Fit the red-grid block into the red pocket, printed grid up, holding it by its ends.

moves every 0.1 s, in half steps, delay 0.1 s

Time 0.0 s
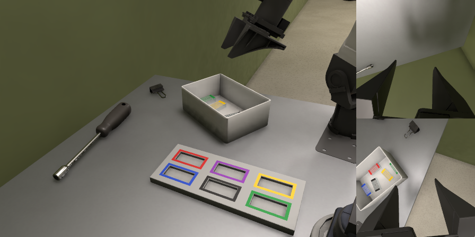C533 R524560412446584497491497600075 L431562283458583535417480448075

hold
R498498496506490500500
R492498490516474503500
R489496480528452505500
R485494471542430507500
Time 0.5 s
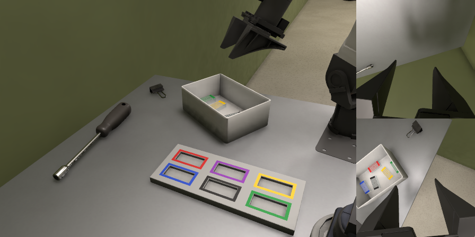C533 R524560411446584497482492598075 L431562283458583535417480448075

R483494463552414508500
R483496459558406510500
R483496457558402512500
R483496457558402514500
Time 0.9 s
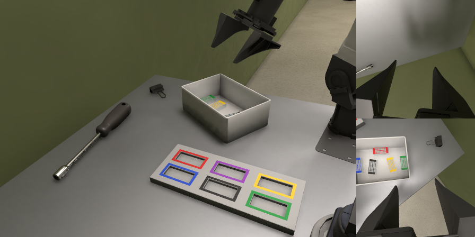C533 R521560405444583494439464571075 L431562283458583535417480448075

R481494457560402514500
R480494455561402516500
R478494455561402518500
R478496455561402520500
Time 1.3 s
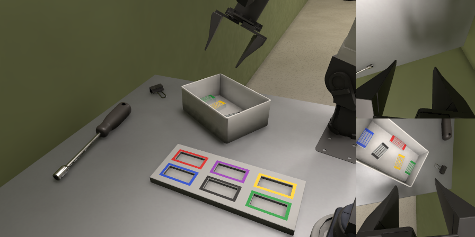C533 R518559397443581490418444512075 L431562283458583535417480448075

R478498455559402522500
R480502453559404522500
R482506453559404524500
R482506455561404526494
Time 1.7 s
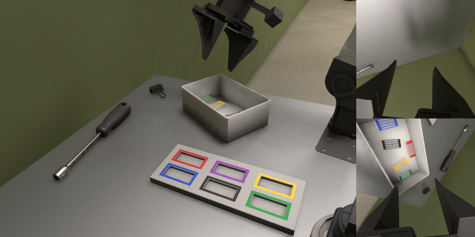C533 R514560389441579484437442448075 L431562283458583535417480448075

R484510453559404526500
R484512453559404528500
R484514453559406530500
R484518455559406532500
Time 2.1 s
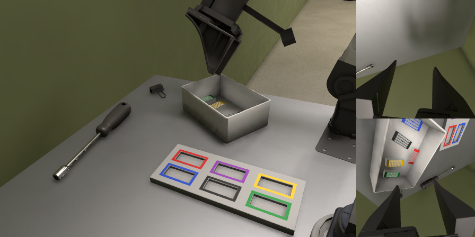C533 R511561381439576477487462408069 L431562283458583535417480448075

R483518457557412532500
R485520463551420530500
R489516472541438525500
R493514480529454519500
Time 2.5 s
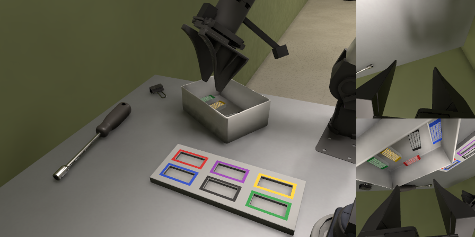C533 R508564374439574470539495408069 L431562283458583535417480448075

R496508486518470513500
hold
hold
R498504498502498502500
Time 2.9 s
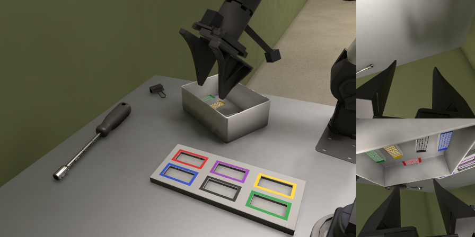C533 R508565372440573468553507416069 L431562283458583535417480448075

R498520498502498500500
R496538498500496498500
R494554500
R494560500
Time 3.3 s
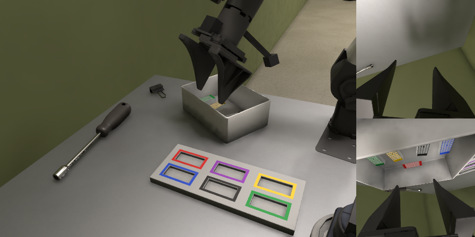C533 R507569372440573468554507416069 L431562283458583535417480448075

R494556498500498498500
R494546496
R494534496
R496526496
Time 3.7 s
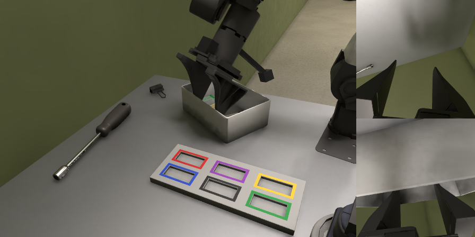C533 R506578372441574467555507417069 L431562283458583535417480448075

hold
hold
hold
R502506500500502498500
R502508502500502498465
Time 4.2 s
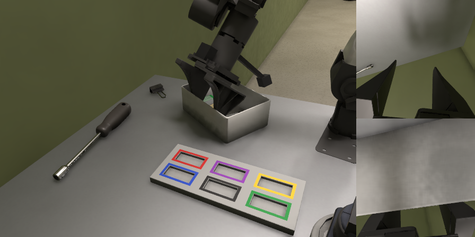C533 R505580371441573467555507417069 L431562283458583535417480448075

hold
hold
R502504500500502500500
R502504500
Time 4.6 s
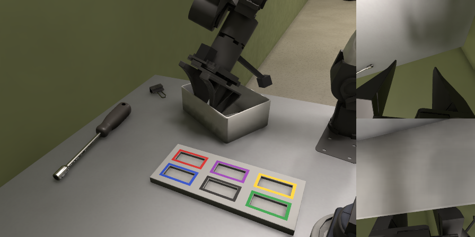C533 R505580372441574467555507417044 L431562283458583535417480448075

hold
hold
R502484502500500500500
R504464500502500502500
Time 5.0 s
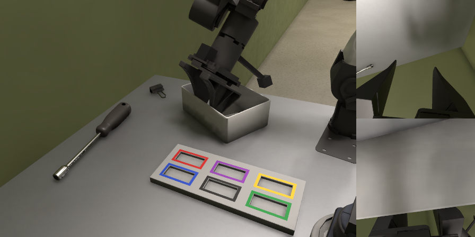C533 R505580372441574468554507416044 L431562283458583535417480448075

R516438495502496502500
R526420489504492502500
R529412467504482498500
R520418445506472494500
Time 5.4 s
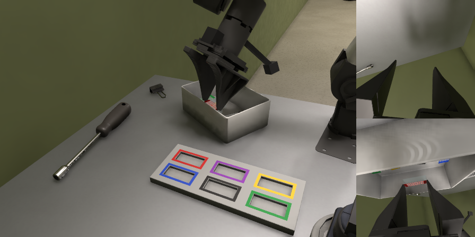C533 R509570370442574467557508418044 L431562283458583535417480448075

R501440424508466490500
R479464413508462488500
R461486411510462490500
R447504410510460490500
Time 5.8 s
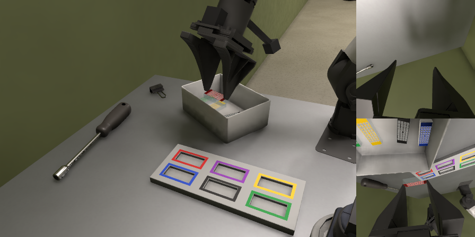C533 R508561358453578459572507431044 L431562283458583535417480448075

R447518410510462490500
R447528412510462492500
R457540422510468494500
R466548439508476496500
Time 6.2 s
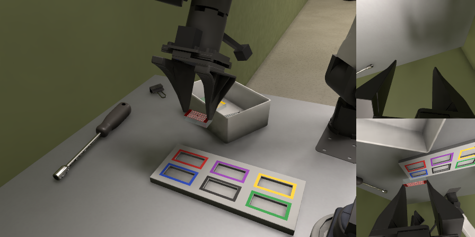C533 R498564343467583455586507450044 L431562283458583535417480448075

R481548461506486496500
R493542482502494496500
R498526494
hold
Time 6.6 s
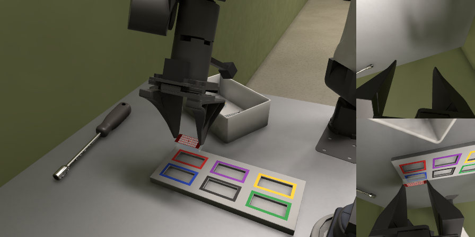C533 R495572337472585455590506456044 L431562283458583535417480448075

R502510498
hold
R502508500500500498509
R502514504498502498500
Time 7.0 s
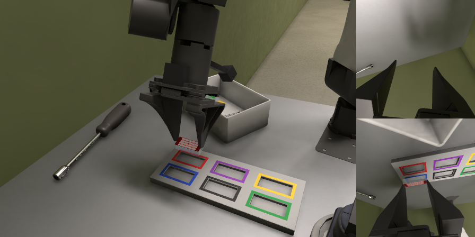C533 R495573337472585455590506456044 L431562283458583535417480448075

R502520504498502498509
R502526504496502498509
R500526504498502500509
R500526502498502500509
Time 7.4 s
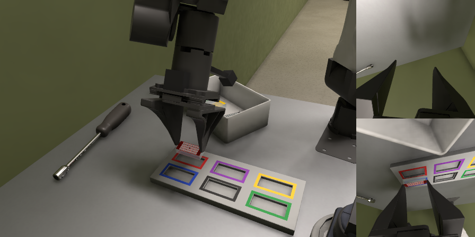C533 R495575337473585454590505456044 L431562283458583535417480448075

R500522500498500500509
R500520496
R500516492500500500509
R500514494
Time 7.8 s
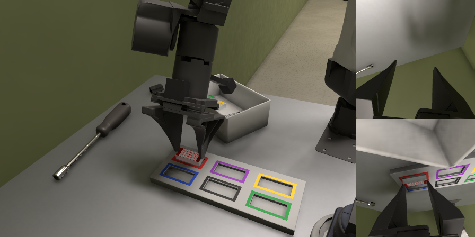C533 R495579337472584454589505455045 L431562283458583535417480448075

R500514498
R504512506500500500509
R506514510500498502509
R508514508500498502509
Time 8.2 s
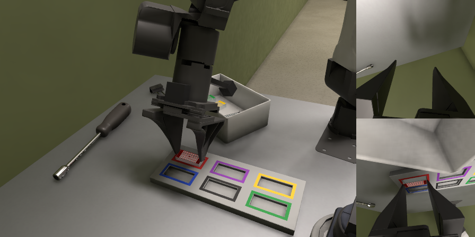C533 R495580337471584454589506455045 L431562283458583535417480448075

R506512506500500500509
R506512506
hold
R506510506502500498510
